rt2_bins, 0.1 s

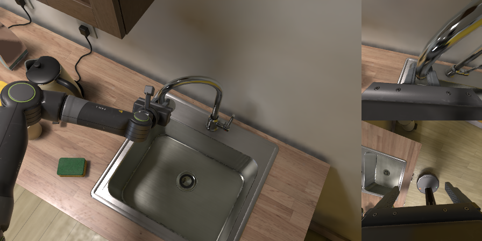R 595 92 1481, 0 0 -100, 0 -100 0, 110. L 370 738 1132, 21 75 -62, 96 -28 0, 23. Camera 465 247 2039, -3 42 -91, 100 8 1

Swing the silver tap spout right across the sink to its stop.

0 128 128 128 128 128 128 0 129 124 128 128 128 128 255
